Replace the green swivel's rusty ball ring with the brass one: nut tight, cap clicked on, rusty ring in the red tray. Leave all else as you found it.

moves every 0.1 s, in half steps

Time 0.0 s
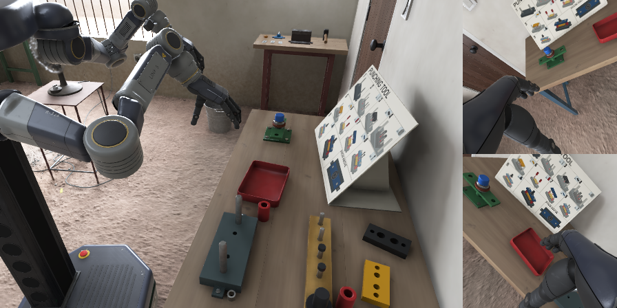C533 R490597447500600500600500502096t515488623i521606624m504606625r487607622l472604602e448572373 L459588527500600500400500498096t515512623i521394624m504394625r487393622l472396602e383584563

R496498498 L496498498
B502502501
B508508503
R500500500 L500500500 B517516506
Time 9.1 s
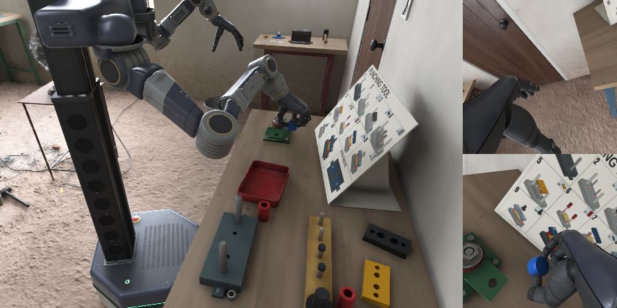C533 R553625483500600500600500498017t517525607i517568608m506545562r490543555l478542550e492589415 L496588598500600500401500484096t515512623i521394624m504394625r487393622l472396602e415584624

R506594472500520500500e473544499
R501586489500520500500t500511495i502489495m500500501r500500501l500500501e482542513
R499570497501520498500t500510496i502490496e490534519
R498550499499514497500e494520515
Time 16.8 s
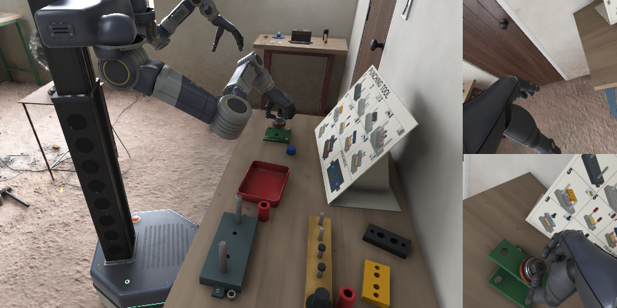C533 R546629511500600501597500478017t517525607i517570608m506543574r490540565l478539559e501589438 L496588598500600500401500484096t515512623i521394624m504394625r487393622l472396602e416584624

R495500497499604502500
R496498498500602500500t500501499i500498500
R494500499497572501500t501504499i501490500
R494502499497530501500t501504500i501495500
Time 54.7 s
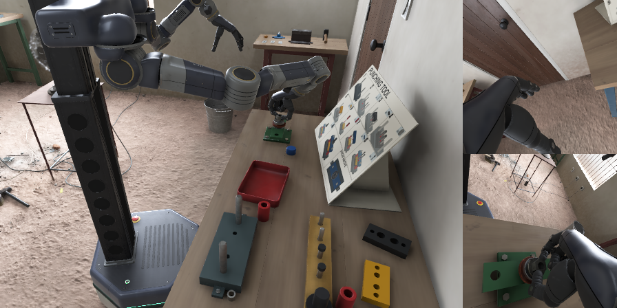C533 R546628512500600500432500574008t518530606i519562607m507543571r490540563l479539557e507573449 L496588599500600500401500484096t515512623i521394624m504394625r487393622l472396602e415584624

R496496495500492500500m500500497r500500497l501501498
R497494496500492500500i503484492m500500497r500500497l500500498
R497492496500492500500t501514493m500500497r500500497l500500498
R497492496500494500500
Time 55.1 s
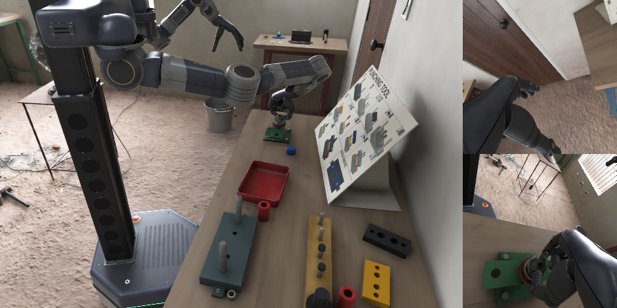C533 R546628512500600500428500570008t518530607i518562609m507543567r490540559l479540554e507572451 L496588599500600500401500484096t515512623i521394624m504394625r487393622l472396602e415584624

Rm500500497r500501498l500501498
hold
hold
Rt500513493i503485491m500501498r500501498l500501499
hold
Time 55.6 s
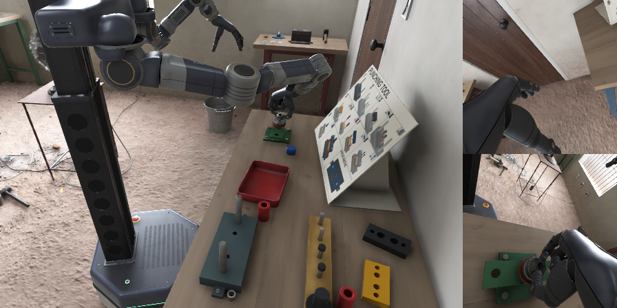C533 R546627512500600500428500569008t518530607i518562609m507544565r490541558l479541552e507572452 L496588599500600500401500484096t515512623i521394624m504394625r487393622l472396602e415584624

R497502496500502500500t500507497i501492496m500500499r500501500
R497504496501506498500t501500500i500499500m500499501r500499501l500499501
R497506496501506498500t500498500i500501500
R499506497500504500500t500496501i500503500
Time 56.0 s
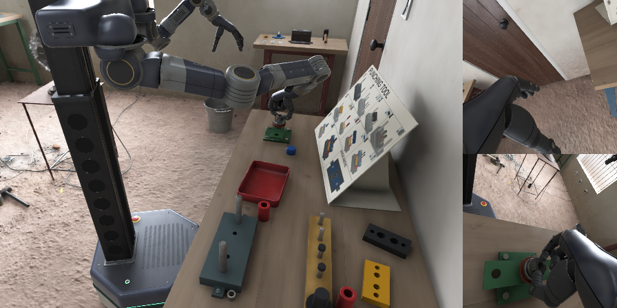C533 R546628512501600500430500571008t518530607i518563609m507544564r491541557l478541552e507573450 L496588599500600500401500484096t515512623i521394624m504394625r487393622l472396602e415584624

Rt500495501i500504499
R496502498t500497500i500504500
Rt500499499
Rt499506499i500495500m499500510r500500508l501499507
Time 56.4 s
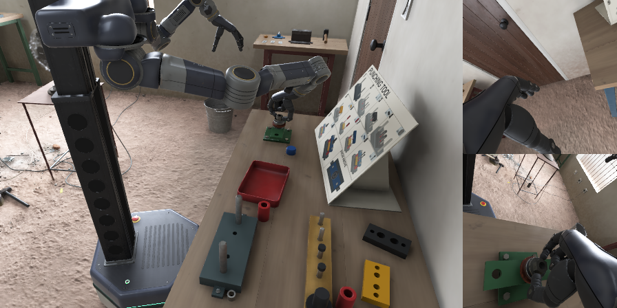C533 R546628512500600500430500572015t518525607i518567608m507543564r491540558l478540553e507573450 L496588599500600500401500484096t515512623i521394624m504394625r487393622l472396602e415584624

hold
Ri501494500
Rt500498499i500499499m500501502
R499500497t501504497i501493496m500501499r499500499l500500499
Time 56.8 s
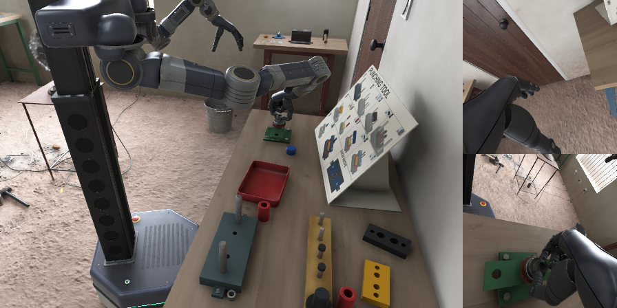C533 R546628512500600500430500572009t517529607i518563608m506543574r491540566l479539559e507573450 L496588599500600500401500484096t515512623i521394624m504394625r487393622l472396602e415584624

Rt502511494i502488493m501500497r500500497l500500497
Rt502516493i503485491m500500497r500500497
Rm500500497r500500497l501500497
Rt501516493i503483491m500500497r500500497
